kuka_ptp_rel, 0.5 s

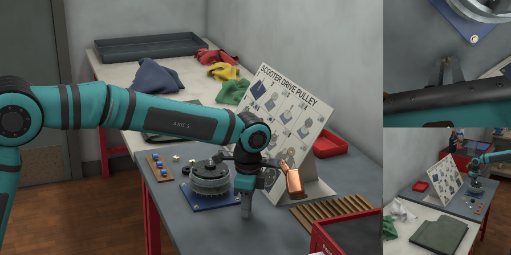R joints 16 15 95 0 71 37, 762 -204 19, 0 0 -100, 80 60 0, 17. Base. Camera -27 -1053 786, 53 74 -42, 81 -59 -1

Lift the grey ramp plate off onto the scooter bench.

PTP_REL {A1 -0.02, A2 -0.21, A3 -0.96, A4 -0.01, A5 1.22, A6 0.01}
GRIP(32.1)
